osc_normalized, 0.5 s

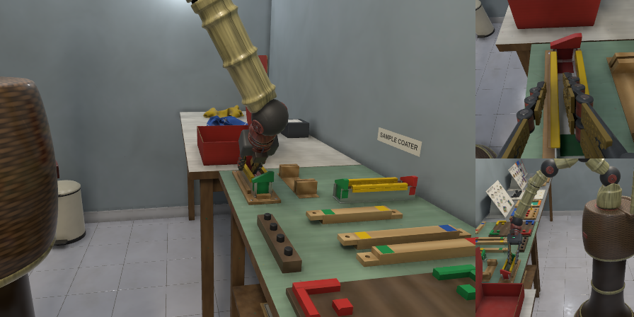R 703 11 73, 30 71 -63, 92 -38 0, 26. Base. Camera 135 -795 374, 53 80 -27, 84 -55 1

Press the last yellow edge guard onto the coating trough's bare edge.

[-0.037, -0.084, 0.341, 0.000, 0.000, 0.000, 0.00, 0.000, 0.000, 0.000]
